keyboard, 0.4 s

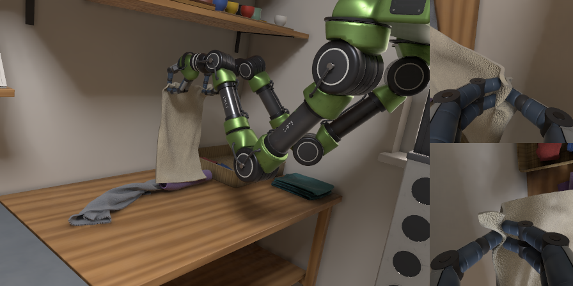R -15 154 1509, -52 71 47, 49 70 -52, 0, tips 0 -7 142, 12 9 145, -12 8 144. L -137 149 1376, -52 71 48, -59 -70 39, 1, tips 0 10 143, 12 -8 143, -12 -9 144. Base. Camera 533, 3 23 97, 99 -13 0

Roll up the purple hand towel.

R> d12 r3 s41 q1 L> d11 r2 s40 x1 thumb 0 -1 -1
